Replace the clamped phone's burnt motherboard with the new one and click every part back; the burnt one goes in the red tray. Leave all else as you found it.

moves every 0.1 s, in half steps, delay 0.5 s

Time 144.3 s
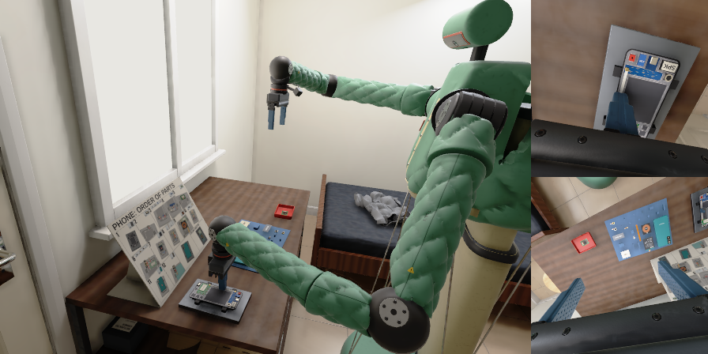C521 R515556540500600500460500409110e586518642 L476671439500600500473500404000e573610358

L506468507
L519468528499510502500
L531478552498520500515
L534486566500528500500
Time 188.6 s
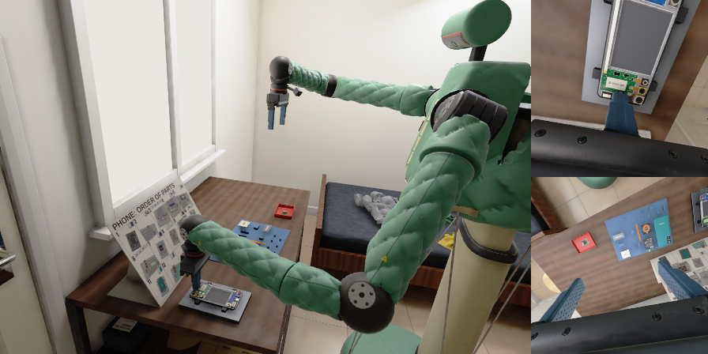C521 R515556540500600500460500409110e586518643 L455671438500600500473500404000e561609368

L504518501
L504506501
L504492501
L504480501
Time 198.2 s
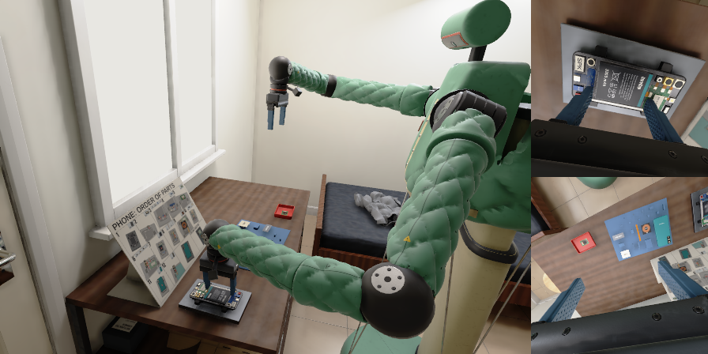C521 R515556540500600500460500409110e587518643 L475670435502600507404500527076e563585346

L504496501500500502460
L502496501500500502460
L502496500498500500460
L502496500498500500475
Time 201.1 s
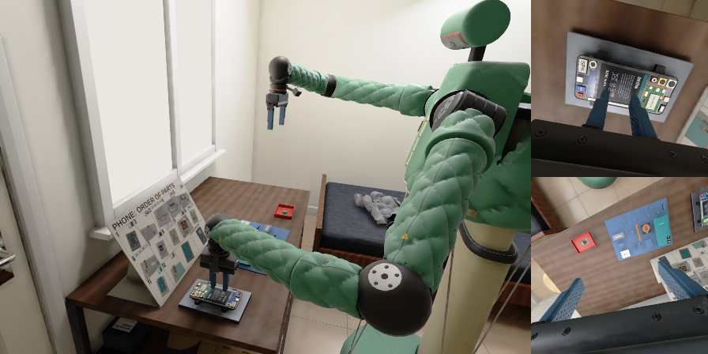C521 R515556540500600500459500409110e587518643 L475666436500600500404500527030e562584346

L532494591
L531496589500502500500
L532498591
L529498590
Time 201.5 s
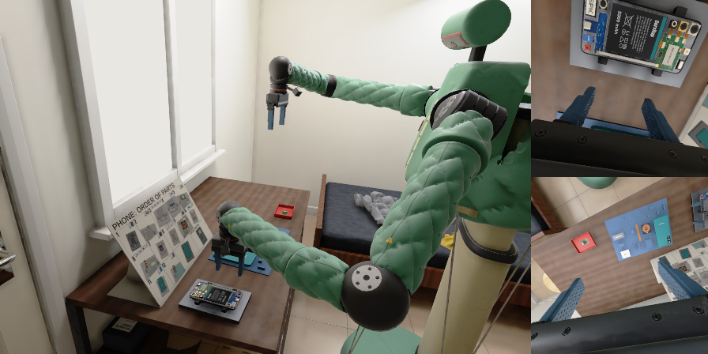C521 R514556540500600500460500409110e587518643 L481665455500600500404500528070e558591354

L529500588
L529502590500502502500
L531504589
L531504589500502500500
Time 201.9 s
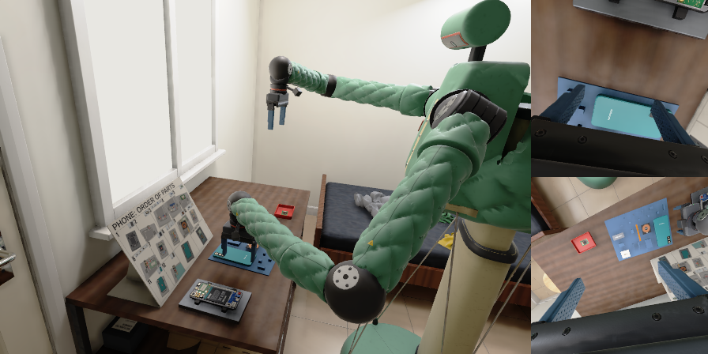C521 R515556540500600500460500409110e586518643 L487665475500600500404500529099e554600365

L531506589
L530514585
L526520576
L518528549500502500500
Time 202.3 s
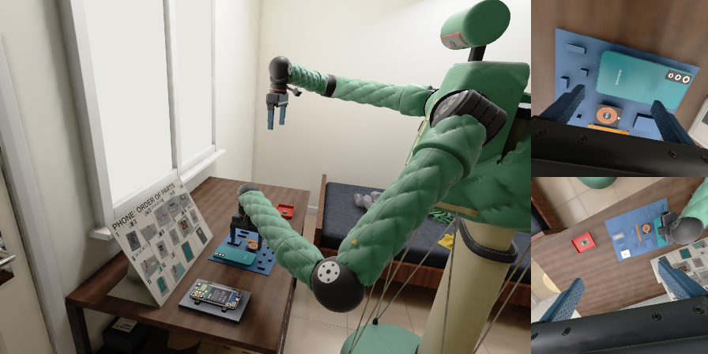C521 R515556540500600500460500409110e586518643 L493666494500600500405500530099e550608379

L509534522
L503524503
L502512500
hold
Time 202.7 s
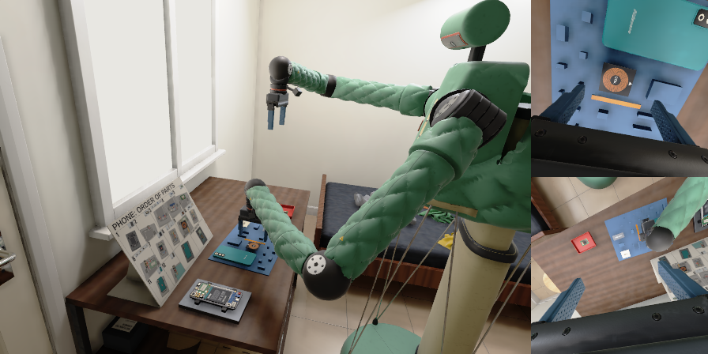C521 R515556540500600500460500409110e586518642 L498669513500600500405500530099e548615395

hold
hold
L502500501
L502504501
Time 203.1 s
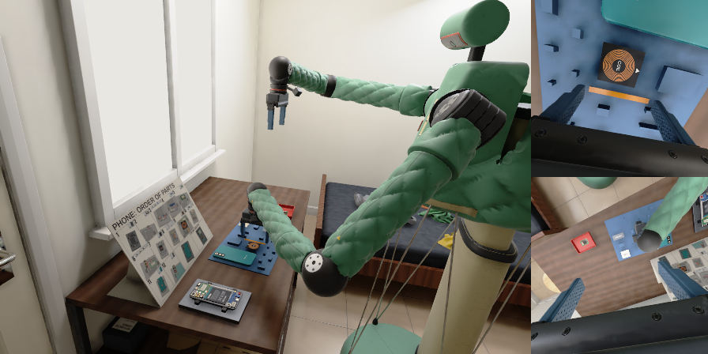C521 R515556540500600500460500409110e586518642 L500675518500600500405500531099e548619401

L504506499
L504506499
L502504501
hold
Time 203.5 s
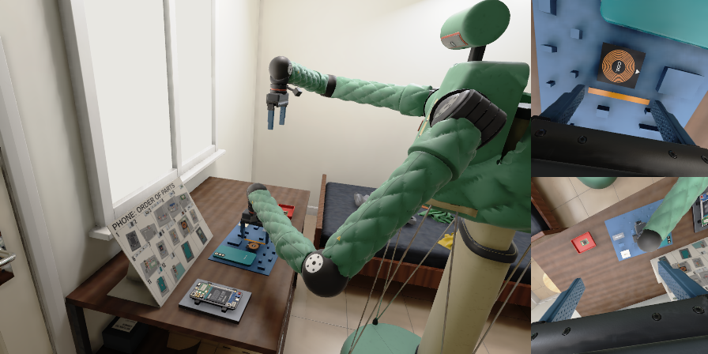C521 R515556540500600500460500409110e586518642 L500675518500600500405500531099e549619401

L502498501
hold
hold
L502496500500500502497
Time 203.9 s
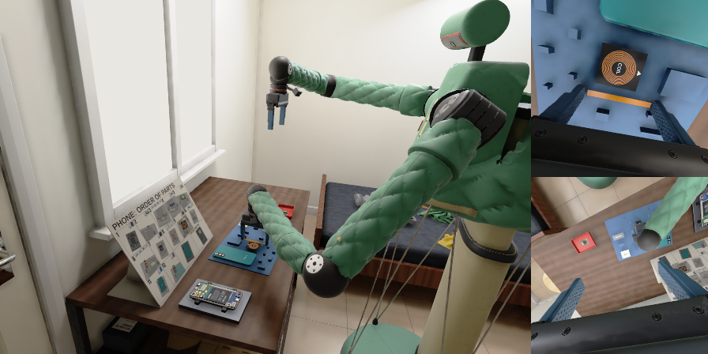C521 R515556540500600500460500409110e586518642 L500677518500600500405500531099e549619401

L502496500500500502496
L502498500500500500500
L502498501500500500497
hold
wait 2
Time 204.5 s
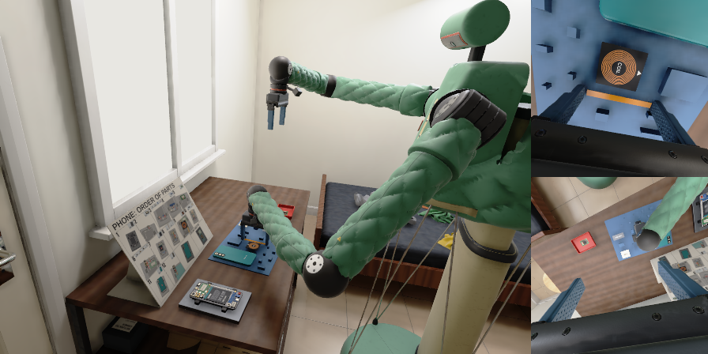C521 R515556540500600500460500409110e586518642 L500678518500600500405500531099e549620401

hold
L502482500500500500496
L501468498500500500509
L499456488
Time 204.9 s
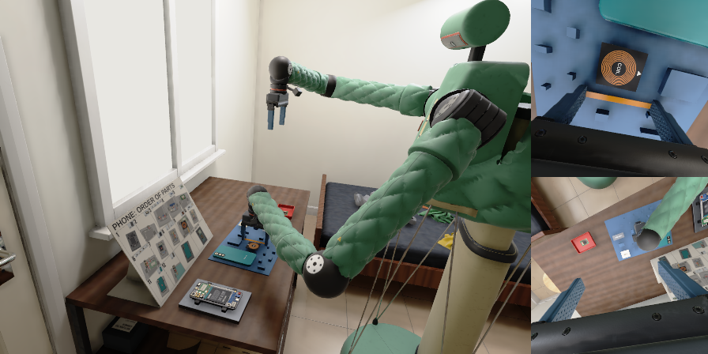C521 R515556540500600500460500409110e586518642 L500678518500600500405500531094e549620401

L494450473
L485460444500498500500
L473472414
L471482404
L471488402
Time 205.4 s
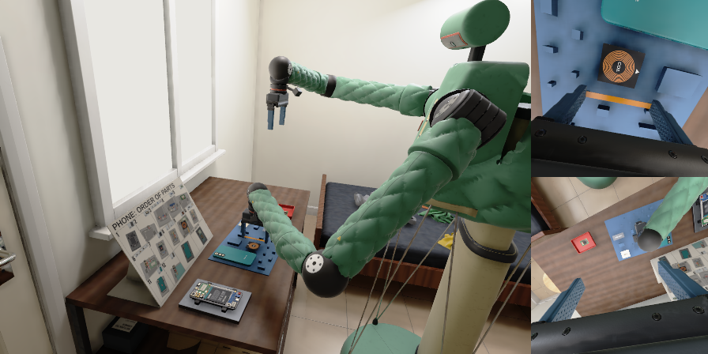C521 R515556540500600500460500409110e586518642 L500674517500600500405500531094e549619401

L472492400498498500500
L471492404
L471492402500498500500
L473496402
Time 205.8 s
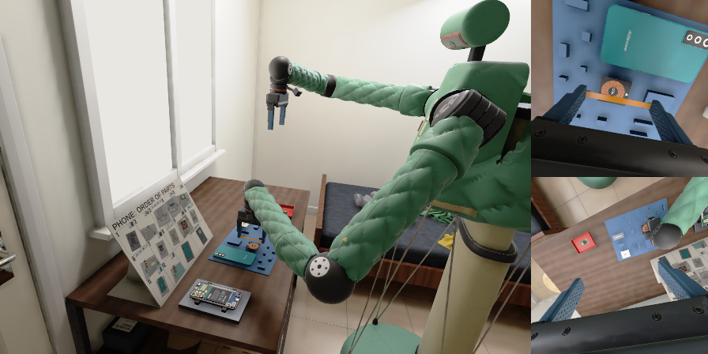C521 R515556540500600500460500409110e586518642 L495666503500600500405499530094e549613390

L471496402
L470498400
L470498400500498500500
L471500402
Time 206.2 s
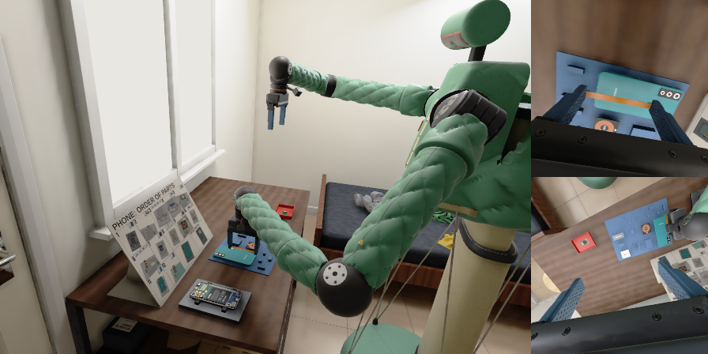C521 R515556540500600500460500409110e586518643 L489665481500600500404500529094e552604373

L473502410498498500500
L477504421
L483510438
L488512460500498500500
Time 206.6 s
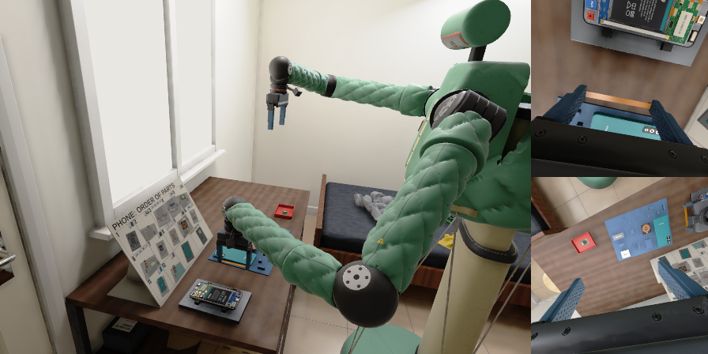C521 R515556540500600500460500409110e586518643 L482665459500600500404500529094e556595359

L495510481
L501506494
L504502501
hold
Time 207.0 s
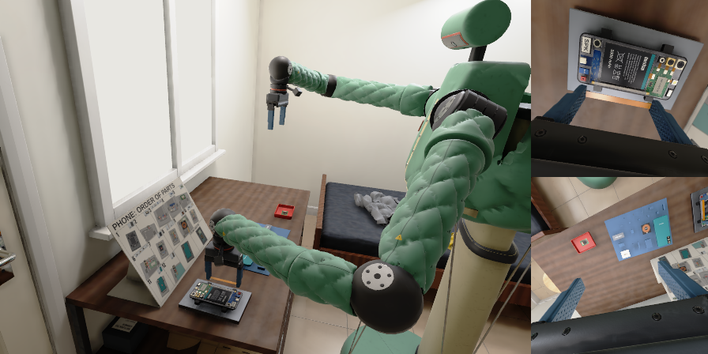C521 R515556540500600500460500409110e587518643 L476667439500600500404500528094e560586349

hold
L502496500
hold
L502500500
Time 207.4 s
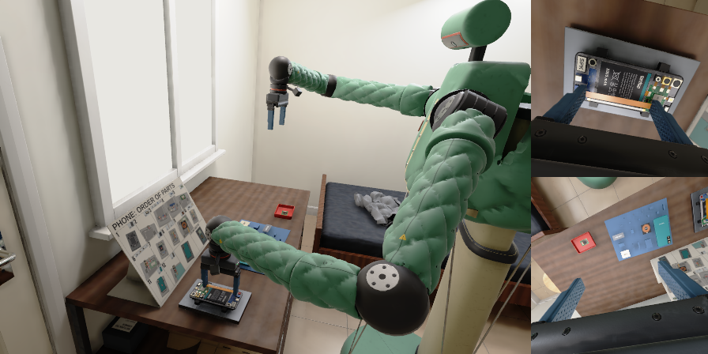C521 R515556540500600500460500409110e587518643 L475669435500600500404500527094e561585347

L502504500500502500500
L502504500
hold
L502498500
L502498500500500502510
L502496501500500502505
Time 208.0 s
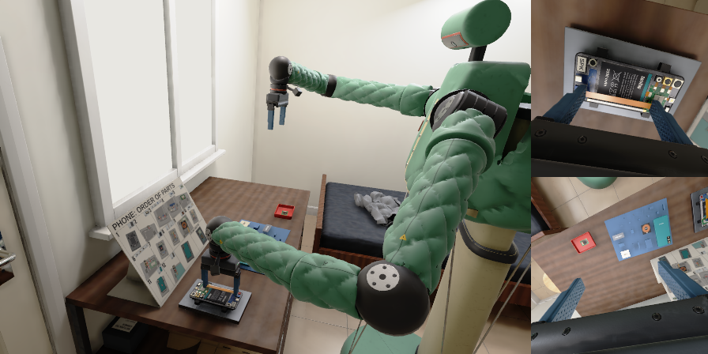C521 R515556540500600500460500409110e587518643 L475670435500600500404500527094e561585347

L504496499500500500500
hold
hold
hold
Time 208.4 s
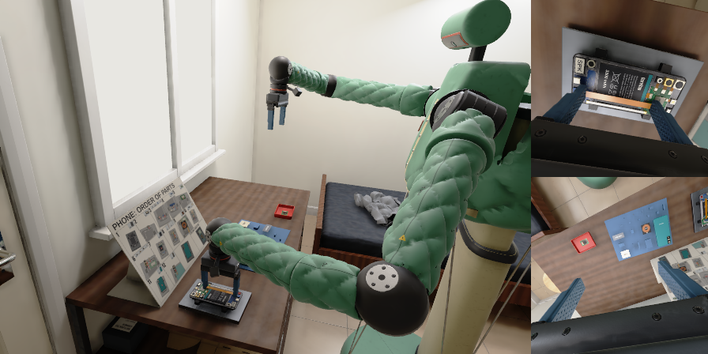C521 R515556540500600500460500409110e587518643 L475671435500600500404500528094e561586347

L502496501
L503492503
L503488503500498500500
hold
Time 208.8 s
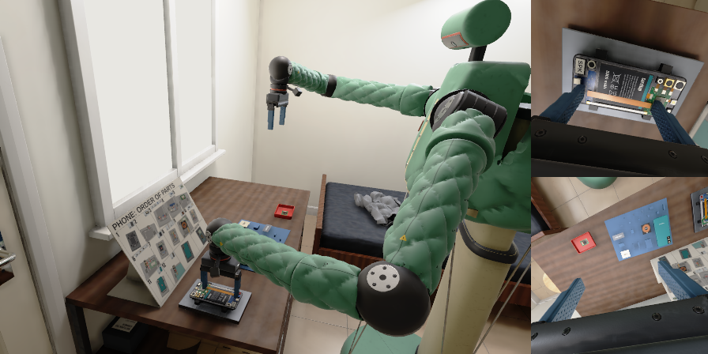C521 R515556540500600500460500409110e587518643 L475671435500600500404500528099e562586347

hold
hold
L502496501500500500497
L502494501500500500496
hold
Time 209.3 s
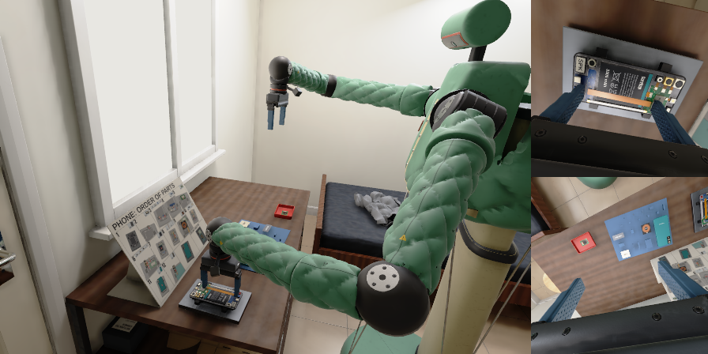C521 R515556540500600500460500409110e587518643 L475670436500600500404500527099e561585347

L502496500500500500497
hold
L502496500500500502497
hold
L502496501498500500497
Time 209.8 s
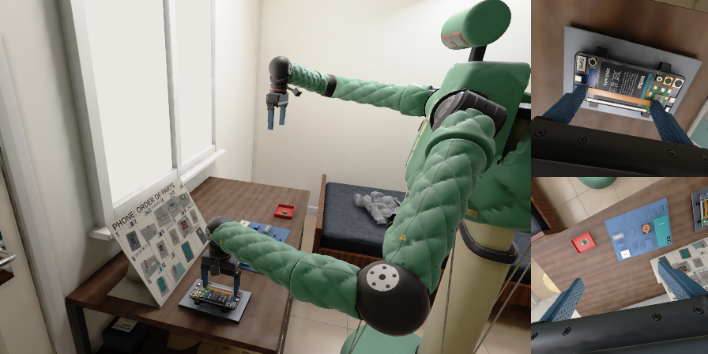C521 R515556540500600500460500409110e587518643 L475670436500600500404500527095e561585347

hold
L502496501500500500497
hold
L504496499500500500497
